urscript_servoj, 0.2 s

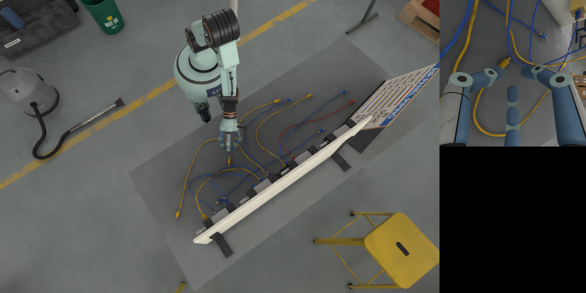R joints 9 33 141 29 -49 60, 440 -164 925, 60 -47 -65, -28 -88 38, 29, tips 0 -23 146, 19 11 147, -19 11 146. Torso joints 314. Base. Camera 837 -365 2083, -35 14 -93, 55 83 -8
servoj([0.1499, 0.5830, 2.4655, 0.5109, -0.8533, 1.0504])
rq_move(203)
set_thumb([0.000, -0.023, 0.146])
set_index([0.019, 0.011, 0.147])
set_middle([-0.019, 0.011, 0.146])
set_torso([0.314])
set_base([0.000, 0.000, 0.0000])

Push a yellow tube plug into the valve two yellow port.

servoj([0.1353, 0.7039, 2.4643, 0.4773, -1.0209, 1.1265])
rq_move(202)
set_index([0.020, 0.011, 0.146])
set_middle([-0.019, 0.011, 0.147])
